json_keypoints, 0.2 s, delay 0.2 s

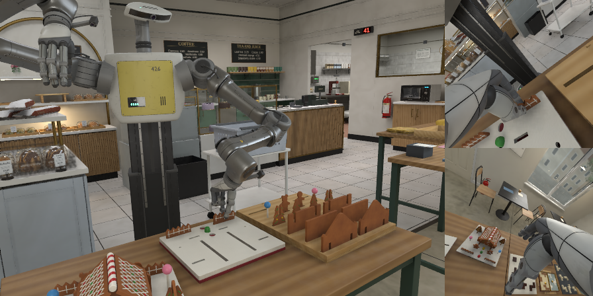R 603 -200 1323, 0 0 -100, 100 0 0, 104, tips 9 -10 133, 25 112 135, 7 113 135, -11 113 131. L 426 230 851, -1 -7 -100, 94 35 -4, 0, tips 17 -41 134, 18 -58 136, 7 -49 69, -11 -46 62. Base. Camera 1492 -14 1298, -96 22 -19, 23 97 -4
{"right": {"points": [602.8, -199.9, 1442.9, 540.7, -200.1, 1323.0, 664.4, -200.1, 1322.8], "thumb": [8.8, -10.0, 133.1], "index": [24.9, 112.2, 134.9], "middle": [6.5, 112.7, 135.3], "ring": [-11.4, 113.1, 131.3]}, "left": {"points": [428.0, 238.7, 970.8, 435.7, 233.5, 850.7, 417.0, 226.5, 851.5], "thumb": [16.9, -40.6, 134.3], "index": [17.6, -58.3, 135.5], "middle": [7.2, -48.6, 69.4], "ring": [-10.6, -45.8, 62.0]}, "base": [0.0, 0.0, 0.000]}

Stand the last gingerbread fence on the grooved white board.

{"right": {"points": [602.9, -200.1, 1442.8, 540.8, -200.2, 1322.9, 664.5, -200.2, 1322.7]}, "left": {"points": [430.5, 229.9, 966.8, 436.6, 230.5, 846.6, 417.9, 223.5, 847.3], "thumb": [14.9, -47.4, 131.4], "index": [18.7, -50.7, 133.5], "middle": [7.1, -48.6, 69.3], "ring": [-10.6, -45.9, 62.0]}, "base": [0.0, -0.1, 0.000]}
